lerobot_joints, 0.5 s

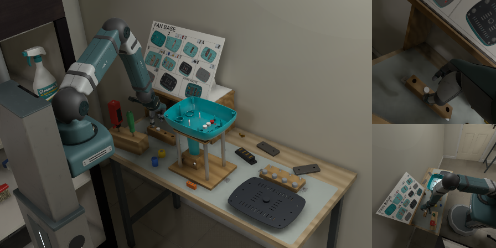R joints -21 62 101 -17 15, 575 223 84, -9 13 -99, 98 16 -7, 28, tips 15 17 124, 15 76 126, 7 43 74. Torso joints 716. Base. Camera -513 -1163 1194, 57 62 -54, 70 -71 -7
{"j1.pos": -21.1, "j2.pos": 62.2, "j3.pos": 101.2, "j4.pos": -17.5, "j5.pos": 14.6, "grip.pos": 29, "thumb_x.pos": 15.1, "thumb_y.pos": 17.2, "thumb_z.pos": 124.4, "index_x.pos": 15.3, "index_y.pos": 76.2, "index_z.pos": 125.8, "middle_x.pos": 6.5, "middle_y.pos": 43.4, "middle_z.pos": 73.7, "t1.pos": 715.6, "forward.pos": 0.0, "left.pos": 0.0, "turn_left.pos": 0.0}

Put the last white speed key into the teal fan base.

{"j1.pos": -21.0, "j2.pos": 65.5, "j3.pos": 99.3, "j4.pos": -18.8, "j5.pos": 14.6, "grip.pos": 17, "thumb_x.pos": 15.2, "thumb_y.pos": 25.0, "thumb_z.pos": 124.4, "index_x.pos": 15.3, "index_y.pos": 67.2, "index_z.pos": 125.8, "middle_x.pos": 6.5, "middle_y.pos": 43.4, "middle_z.pos": 73.8, "t1.pos": 715.7, "forward.pos": 0.0, "left.pos": 0.0, "turn_left.pos": 0.0}
